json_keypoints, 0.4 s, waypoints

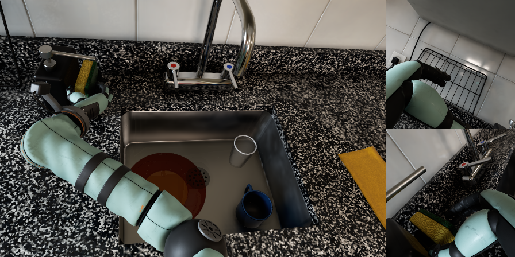R 669 -100 256, 88 34 -33, 30 -94 -18, 43, tips 13 11 104, 18 67 105, 3 67 105. L 444 173 378, 70 -70 -13, -69 -64 -34, 81, tips 13 10 103, 18 -89 104, 3 -89 105. Camera 201 -205 737, 58 -20 -79, -13 -98 15
{"right": {"points": [563.1, -140.8, 296.1, 659.1, -70.1, 261.9, 678.0, -129.2, 250.7], "thumb": [12.9, 11.5, 104.3], "index": [17.7, 67.2, 105.3], "middle": [3.5, 67.1, 104.9]}, "left": {"points": [359.1, 257.2, 393.4, 408.9, 141.3, 361.4, 478.5, 205.5, 395.2], "thumb": [12.7, 10.2, 103.3], "index": [17.8, -89.0, 104.3], "middle": [3.4, -89.4, 105.3]}}

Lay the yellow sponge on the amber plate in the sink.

{"right": {"points": [561.7, -139.9, 295.6, 661.4, -80.0, 259.3, 673.5, -119.3, 251.9], "thumb": [12.9, 21.0, 104.5], "index": [17.7, 57.0, 105.4], "middle": [3.5, 57.3, 105.0]}, "left": {"points": [359.0, 257.1, 393.5, 408.8, 141.3, 361.4, 478.4, 205.5, 395.3]}}
